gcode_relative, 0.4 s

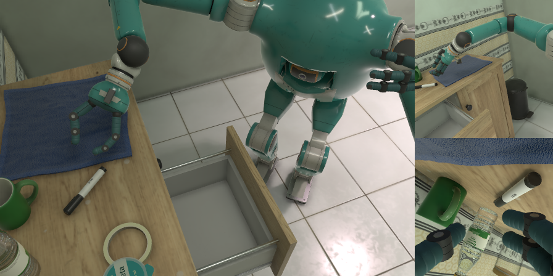R 693 -371 885, 85 -8 -51, -19 87 -45, 34, tips 0 -26 145, 12 25 147, -12 25 147. L 362 155 1044, 7 -99 -9, -96 -4 -27, 126, tips 0 75 145, 12 -74 147, -12 -74 147. Camera 1016 92 1524, -56 -27 -78, -43 90 -1

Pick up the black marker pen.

T1 G91 G1 X9.8 Y6.6 Z-14.7 A7.8 B14.5 C-9.3 S34.0
